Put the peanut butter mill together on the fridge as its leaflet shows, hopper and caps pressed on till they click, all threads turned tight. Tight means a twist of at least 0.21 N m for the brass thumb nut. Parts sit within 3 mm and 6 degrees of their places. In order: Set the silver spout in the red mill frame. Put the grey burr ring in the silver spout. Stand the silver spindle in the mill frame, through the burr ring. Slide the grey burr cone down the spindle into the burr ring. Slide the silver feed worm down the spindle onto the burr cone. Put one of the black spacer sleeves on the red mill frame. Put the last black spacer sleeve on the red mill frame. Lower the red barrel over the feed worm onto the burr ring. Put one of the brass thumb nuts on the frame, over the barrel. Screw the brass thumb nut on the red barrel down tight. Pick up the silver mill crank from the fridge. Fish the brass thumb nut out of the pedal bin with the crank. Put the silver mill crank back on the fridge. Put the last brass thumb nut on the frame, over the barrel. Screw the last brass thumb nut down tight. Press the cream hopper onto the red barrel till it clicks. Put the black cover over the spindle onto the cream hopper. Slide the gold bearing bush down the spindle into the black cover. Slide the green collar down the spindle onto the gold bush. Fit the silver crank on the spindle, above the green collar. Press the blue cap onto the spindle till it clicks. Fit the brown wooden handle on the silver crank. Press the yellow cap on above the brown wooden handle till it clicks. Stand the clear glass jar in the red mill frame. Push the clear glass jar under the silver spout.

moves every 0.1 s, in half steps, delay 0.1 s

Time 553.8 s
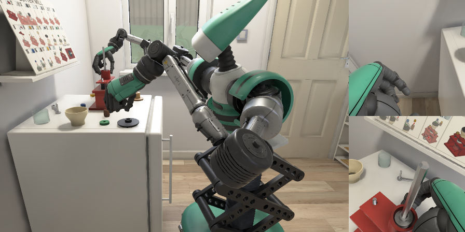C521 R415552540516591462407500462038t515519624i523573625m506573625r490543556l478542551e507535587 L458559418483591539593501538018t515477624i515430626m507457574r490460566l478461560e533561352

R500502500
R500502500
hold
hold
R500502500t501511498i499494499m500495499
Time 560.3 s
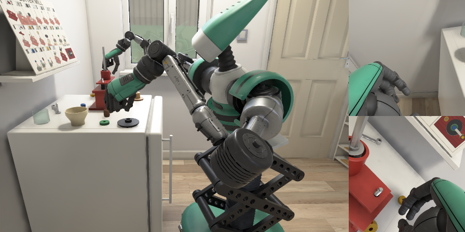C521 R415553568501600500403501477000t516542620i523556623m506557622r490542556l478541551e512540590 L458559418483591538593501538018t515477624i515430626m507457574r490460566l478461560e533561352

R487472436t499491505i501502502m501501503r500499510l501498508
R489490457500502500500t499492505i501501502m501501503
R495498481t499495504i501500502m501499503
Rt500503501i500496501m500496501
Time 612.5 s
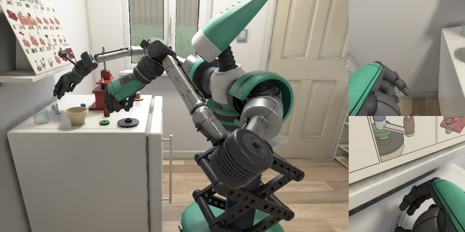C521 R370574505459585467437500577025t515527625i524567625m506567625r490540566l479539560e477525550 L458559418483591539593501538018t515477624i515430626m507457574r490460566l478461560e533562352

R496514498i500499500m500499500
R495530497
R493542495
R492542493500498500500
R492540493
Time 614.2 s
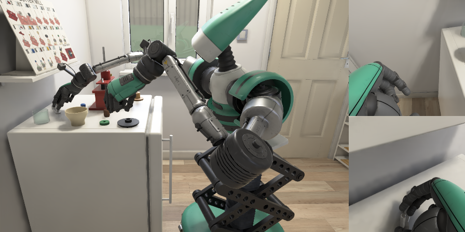C521 R368586504459585466436500577024t515527625i524566625m506566625r490540566l479539560e474529547 L458559418483591539593501538018t515477624i515430626m507457574r490460566l478461560e533562352

Rt500506500i500495500m500495500
hold
Ri500495500m500495500
Rt500505500i500495500m500495500
Rt500505500i500495500m500495500
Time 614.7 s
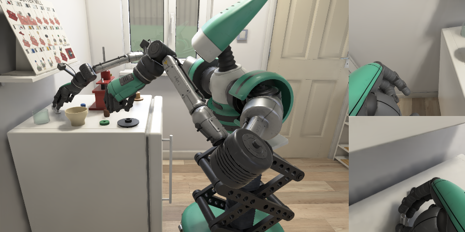C521 R368586504459585466436500577014t515532625i524561625m506561625r490540566l479539560e474529547 L458559418483591539593501538018t515477624i515430626m507457574r490460566l478461560e533562352

Rt500505500i500495500m500495500
Rt500505500i500494500m500495500
Rt499505500i500494500m500495500
Ri500495500m500494500
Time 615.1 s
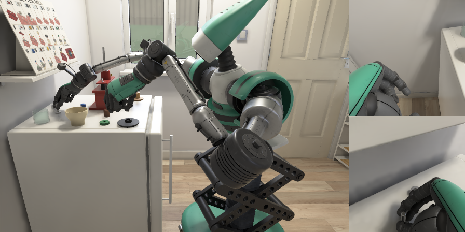C521 R368586504459585466436500577003t516537625i524555626m506556626r490540566l479539560e474529547 L458559418483591539593501538018t515477624i515430626m507457574r490460566l478461560e533562352

Rt501512495i498494497m499495497r500500499l500500499
Rt503525488i497489494m499490493r500500497l500500497
Rt505535481i496485492m499486490l501500497
R502494499t505532483i497487493r500500497
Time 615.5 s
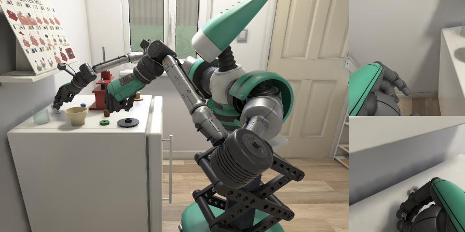C521 R368586504459585466436500577000t515540624i524551624m506555625r490540564l478539558e474529547 L458559418483591539593501538018t515477624i515430626m507457574r490460566l478461560e533562352

R506486501t505527487i497492497m500482491r500500497l501501498
R508478501t504518490i496492496m503492496r500500497l501501498
R511474501t503509495r500500497l500500498
R508478501t502510494i496489495m500498500r500500497l500500498
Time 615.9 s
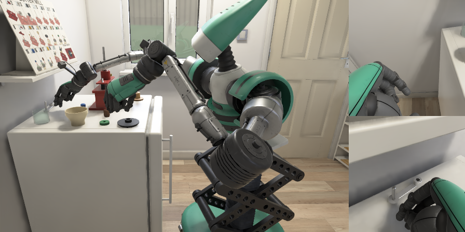C521 R369583504459585466436500577000t517559616i524548623m505541618r490540561l479540555e475527548 L458559418483591539593501538018t515477624i515430626m507457574r490460566l478461560e533562352

R506488501t502511494m500499500l500500498
Rr500501497l500501498
Rt503512493i498488494l500501498
Rt503506497i499491496m500503502r500501497l500501498
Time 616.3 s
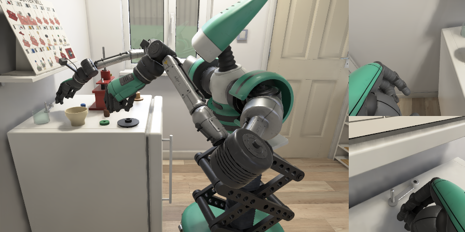C521 R370581504459585466436500577000t515558617i522549624m505540617r490541557l479541552e476527549 L458559418483591539593501538018t515477624i515430626m507457574r490460566l478461560e533562352

Rt502501500i500494499m500505502
Rt502494504i502503503m499504500l500500499
Rt500476509i501521505m499499487r500500501
Rt498452510i498541503m499498470r500499502l500499501
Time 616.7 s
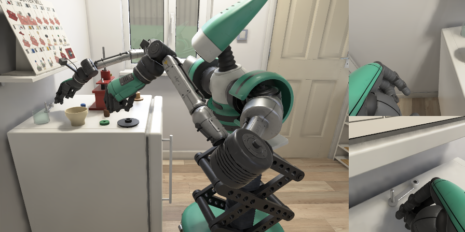C521 R370581504459585466436500577000t515557618i525553626m505541614r491541556l478541551e476527549 L458559418483591539593501538018t515477624i515430626m507457574r490460566l478461560e533562352

Rt499441506i494550498m500502463r500499505l501499503
Rt498451501i495536497m499505471r499499508l501498507
Rt501468495i496520495m501505487l500499505
Rt502484496i496508497m501502495
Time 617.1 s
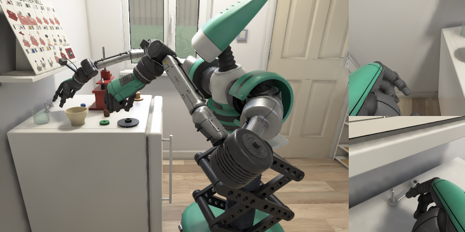C521 R370581504459585466436500577060t514497625i520602625m504544577r490540563l479539557e476527549 L458559418483591539593501538018t515477624i515430626m507457574r490460566l478461560e533562352

Rt501492498m501501497r500500502l500500502
Rt500496499r500500502
Rt499509502i498490502l501500502
Rt500516502i499484502r500501501
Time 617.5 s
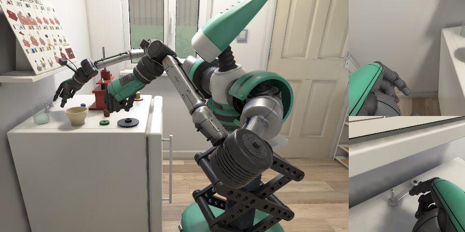C521 R370581504459585466436500577065t515493624i516601625m505545574r490540566l479539559e476527549 L458559418483591539593501538018t515477624i515430626m507457574r490460566l478461560e533562352

Rt500517502i499483502m501499500
Rt500512500i500487500m501499501
Rt500510500i500489500
Rt500512500i500489500
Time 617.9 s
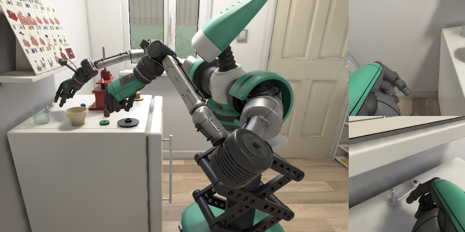C521 R370581504459585466436500577041t515508625i515584625m506544574r490540566l479539559e476527549 L458559418483591539593501538018t515477624i515430626m507457574r490460566l478461560e533562352

Rt500512500i500488500
Rt500510500i500488500
Rt500509500i500489500
Rt500509500i500494500
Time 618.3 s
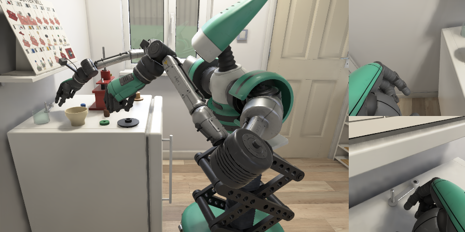C521 R370581504459585466436500577019t515522625i516569626m506544575r490540566l479539559e476527549 L458559418483591539593501538018t515477624i515430626m507457574r490460566l478461560e533562352

Rt500501499i500496499
Rt501511497i501486496m500500498r500500498l500500499
R497500502498502504500t500501500i500499500m500500499r500499500l500500501
R489502506499508511500t501510498i501492498m500500499r500500499l500500499
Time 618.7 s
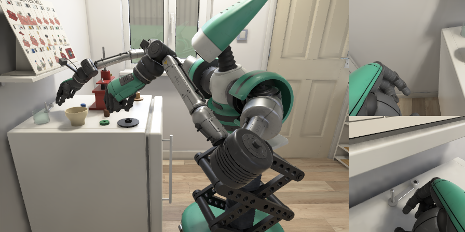C521 R370581504458584466436500577007t516529623i516560624m506544573r490540565l479539559e476527549 L458559418483591539593501538018t515477624i515430626m507457574r490460566l478461560e533562352

R482506509496514518500t501516496i502487496m500500497r500500497l500500498
R476508509497518522500t499498501i499504501m500500501r500500501l500500501e489520493
R476508511497518525500t499493502r500500501l500500501e486528496
R474508513497520525500m500500502e488528489
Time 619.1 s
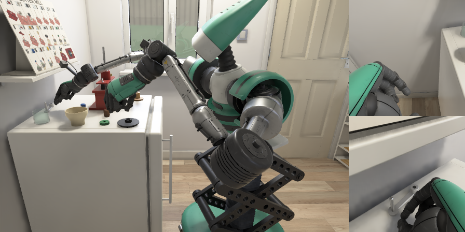C521 R365582506444577470446492584005t515532624i516561625m506544573r490540566l478539559e474530548 L458559418483591539593501538018t515477624i515430626m507457574r490460566l478461560e534561352

R476508511496518524500m500500501e486526486
R475506510497518522500e485526481
R482506509498516520500e487530487
R489506506e493522495
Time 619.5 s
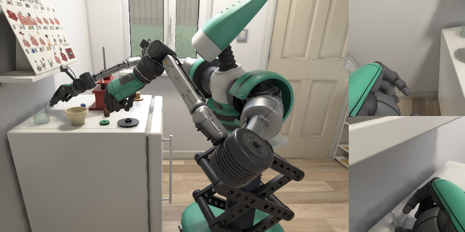C521 R360584508429567477458487590012t515527624i515565625m506544574r490540566l478539559e471536545 L458559418483591538593501538018t515477624i515430626m507457574r490460566l478461560e533562352

Ri500501500e499504498
hold
hold
R495506497
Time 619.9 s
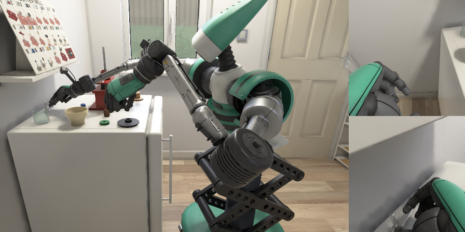C521 R359584509428565477459486590013t515527624i515566625m506544574r490540566l478539559e471536545 L458559418483591539593501538018t515477624i515430626m507457574r490460566l478461560e533561352

R486514496
R482518494
R482516494
R484512492e492526486
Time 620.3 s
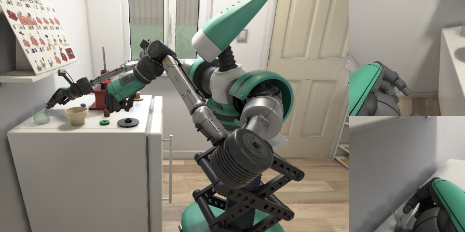C521 R356587507428565477459486590013t515527624i515566625m506544574r490540566l478539559e470538541 L458559418483591538593501538018t515477624i515430626m507457574r490460566l478461560e533561352

R485514494501502502500e493538491
R490510497e493532495
hold
hold
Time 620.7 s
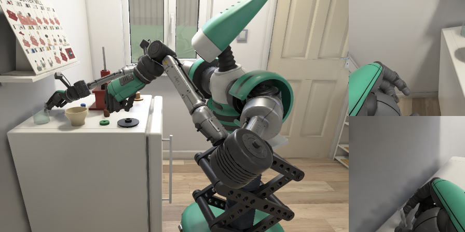C521 R354589507427565478460486590013t515527624i515566625m506544574r490540566l478539559e468544540 L458559418483591539593501538018t515477624i515430626m507457574r490460566l478461560e533562352

hold
hold
Rt500505500i500495500
hold
Rt500505500i500495500
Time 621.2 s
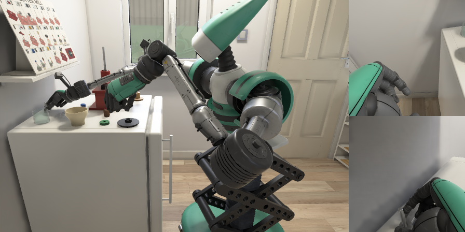C521 R354589507427565478460486590010t515529624i515564626m506544574r490540566l478539559e468544540 L458559418483591539593501538018t515477624i515430626m507457574r490460566l478461560e533562352

Rt500505500i501495500
Rt500504500i501495500
Rt500504500i501495500
Rt500505500i500495500
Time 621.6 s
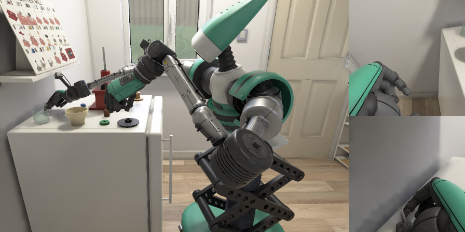C521 R354589507427565478460486590001t515535625i516558626m506544574r490540566l478539559e468544540 L458559418483591539593501538018t515477624i515430626m507457574r490460566l478461560e533562352

Rt500505500i500495500
Rt500502499i500498499
Rt500504498i501495498m500500498r500500498l501500499
R504500499m500500497r500500497l501500497
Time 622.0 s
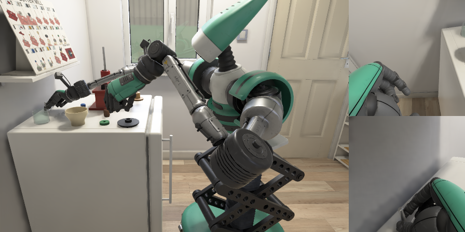C521 R354589507427565478460486590000t515536625i516556626m506544574r490540566l478539559e468544540 L458559418483591539593501538018t515477624i515430626m507457574r490460566l478461560e533562352

R515500496t500507498i501493498
R522498493t500506499m500500497r500500497
R527498492m500500497r500501498l500501498
R527498492
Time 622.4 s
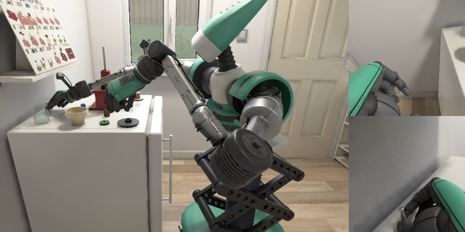C521 R357589506427565478460486590000t515537624i516555626m506544571r490540562l479539556e469543542 L458559418483591539593501538018t515477624i515430626m507457574r490460566l478461560e533562352

R525500490
R524500491
R524500491
R524500491
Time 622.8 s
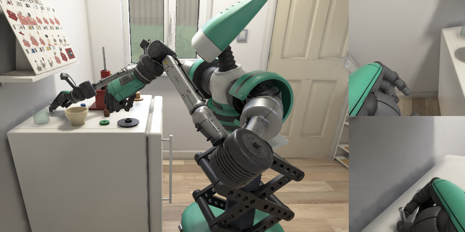C521 R362589504427565478460486590000t515537625i516555626m506544569r490541561l479540555e470541545 L458559418483591539593501538018t515477624i515430626m507457574r490460566l478461560e533562352

R525498490
R524498491
R524500491
R524500491
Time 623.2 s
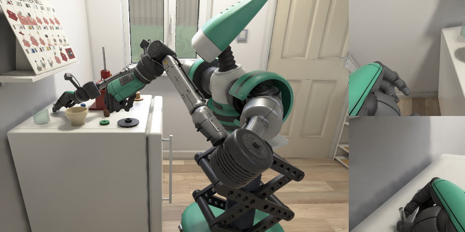C521 R367589502427565478460486590000t515537625i516555626m506544569r490541561l479540555e471540547 L458559418483591539593501538018t515477624i515430626m507457574r490460566l478461560e533562352

R527500492
R521498494
hold
hold
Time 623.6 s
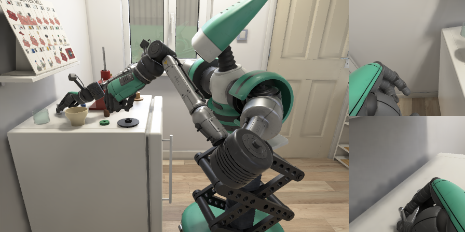C521 R371589500427565478460486590000t515537625i516555626m506544569r490541561l479540555e471540548 L458559418483591539593501538018t515477624i515430626m507457574r490460566l478461560e533562352

R500500500
hold
R504500499
R512500496t501505499i501495499
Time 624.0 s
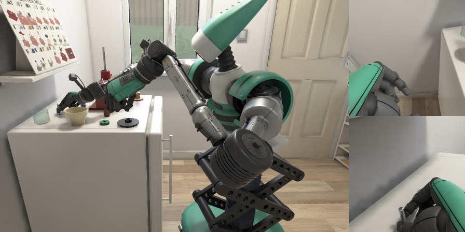C521 R371589500427565478460486590000t515537625i516555626m506544569r490541561l479540555e471540548 L458559418483591539593501538018t515477624i515430626m507457574r490460566l478461560e533562352

R523498494l500500501
R529498492t500504499i501495499m500500501r500500501
R532500492t500503499
R531500491i500496499m500500502l501499501
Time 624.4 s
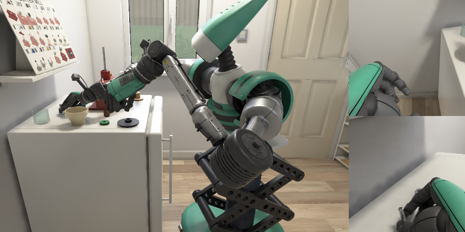C521 R376589499427565478460486590000t515537625i516556626m506544570r490541562l478540556e472539550 L458559418483591539593501538018t515477624i515430626m507457574r490460566l478461560e533562352

R531500491r500500501
R531500491
R532500492m500500501r500500501l500500501
R532500492
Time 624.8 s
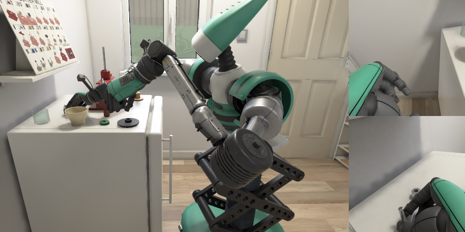C521 R382589497427565478460486590000t515537625i516556626m506544571r490541563l479539557e473538552 L458559418483591539593501538018t515477624i515430626m507457574r490460566l478461560e533562352

R531500494
R530500496
R530500496
R532500498
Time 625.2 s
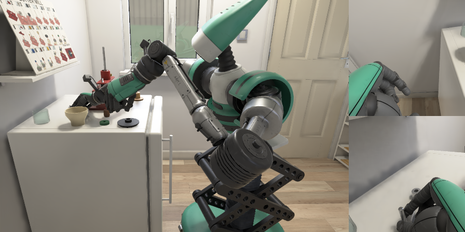C521 R388589496427565478460486590000t515537625i516556626m506544572r490541563l479539557e474537553 L458559418483591539593501538018t515477624i515430626m507457574r490460566l478461560e533562352

R533500497t500502499
R533500500
R530500499
R518500501
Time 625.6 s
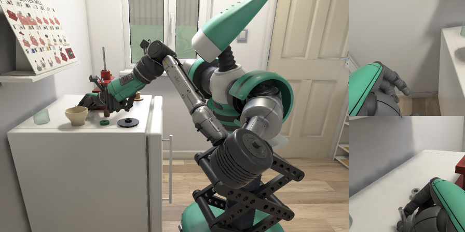C521 R395589496427565478460486590000t515536624i516556626m506544572r490541563l479539557e475537556 L458559418483591539593501538018t515477624i515430626m507457574r490460566l478461560e533562352

R507500499
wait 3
Rt501505499i501495498r500500501
R502498499t501509498i502490497m500500499r500500499l500500499
R502488499t501512497i502488496m500500497r500500497l500500498
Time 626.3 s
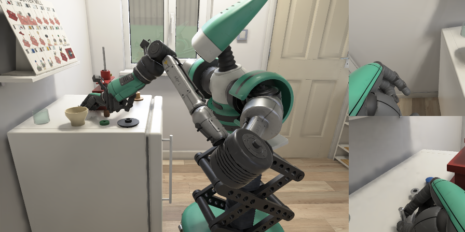C521 R396589496427565478460486590000t515537624i516555626m506544572r490541564l479539558e475537556 L458559418483591539593501538018t515477624i515430626m507457574r490460566l478461560e533562352

R500478500l501501498
R500470500m500500497r500500497l501501498
R501472502m500500497r500500497l501501498
R501482502m500500497l500500498
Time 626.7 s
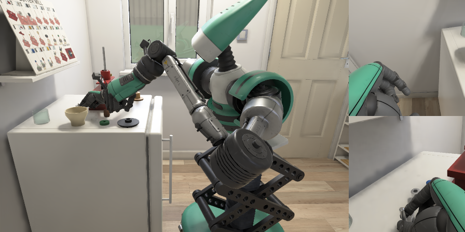C521 R396585496427565478460486590000t515538625i516555626m506544568r490541561l479540555e476535556 L458559418483591539593501538018t515477624i515430626m507457574r490460566l478461560e533562352

hold
R500498500t501508498i501491497m500500497r500501498l500500498
Rt501505499i501494498m500501498l500501499
Rm500501500r499501500
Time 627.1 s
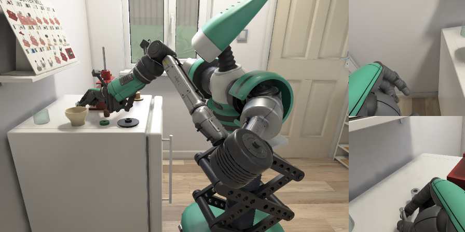C521 R396583496427565478460486590000t515537625i516555626m506544564r490541558l479541552e476535557 L458559418483591539593501538018t515477624i515430626m507457574r490460566l478461560e533562352

R500486500t501506498m500500502l500500501 Lt500501500i499499499
R500466500500498500500m500499503r500500502l500499502
R502448499502488499500
R508442497505476496500 Lm500500501
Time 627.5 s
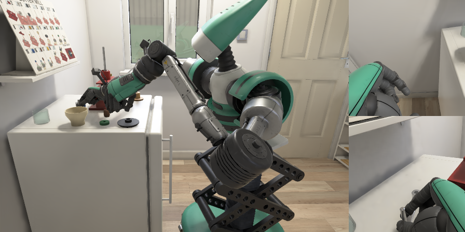C521 R396579496428565477459486590000t515537625i516555626m506544567r490541559l478540554e478533558 L458559418483591539593501538019t515477624i515429625m507457574r490460566l478461560e533562352

R512442493506466495500 L501498504501506504500
R516444488509460495500 L502498509503514513500
R519446482509460495500 L502500512505522522500
R521446478510460497500 L500500513506526526500
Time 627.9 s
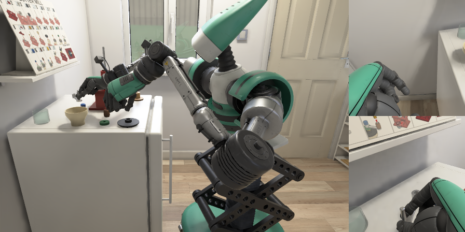C521 R399568493437569465438483577000t515537625i516555626m506544567r490541560l478540554e484530566 L458559420481589541594506532020t515477624i515429625m507457575r490460566l478461560e537564351

R523448474509460498500 L500500513507530528500
R523452474509460498500 L500500516507530528500
R526456472509460498500 L500500516507530528500
R529458469509460498500e516502518 L500500516508530527500
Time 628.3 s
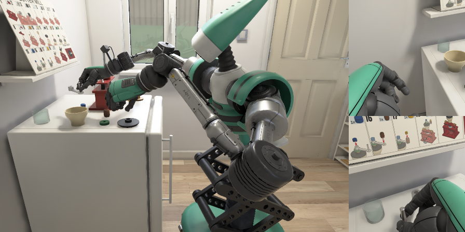C521 R404559488450573453420481556000t515537625i516555626m506544567r490541560l478540554e489529571 L457558423473583549596523513020t515477624i515429625m507457575r490460566l478461560e545568348

R531460468510460500500e514506517 L500500516508528527500
R532466467510460500500e512500511 L498500514508528527500
R532470467510460500500t500507498i501492497 L498500514506528526500
R535472464510460503500t500508498m500501499r500500499l501501499 L498500514506530526500
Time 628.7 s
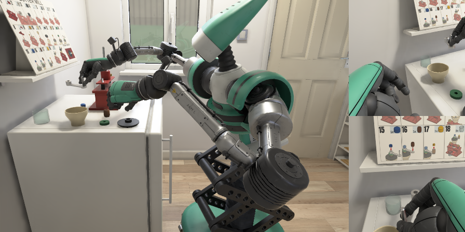C521 R410552481464577447407478531000t515537625i516555626m506544567r490541560l478540554e492529574 L457558426469575559591541496020t515478624i515429625m507457575r490460566l478461560e552571347

R538474465508460504500i502491497m500501498r500501499 L500500516507530528500
R541480465508460504500i501492498 L498500514508530527500
R545486467510460503500t501506498i501493498 L498500514508528527500
R546492468508460504500t501507498i501492497 L497500515507528528500
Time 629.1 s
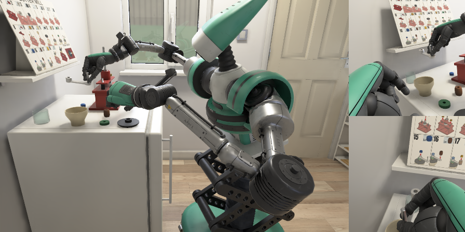C521 R418547473478580444403475503000t515538625i516555626m506545565r490542559l479541553e493528575 L456558429469567568580557480020t515478624i515429625m507457575r490460566l478461560e554576348

R550498473508460504500t501506498i501493497m500500501 L497500515507528528500
R552502482508460507500t501508498i501493498 L497500515506530526500
R554508491508458507500t501509497i501492497 L497500515506530526500
R554514501508460507500t501509497i502490497m500500499r499500499l500500499 L497498515507530528500
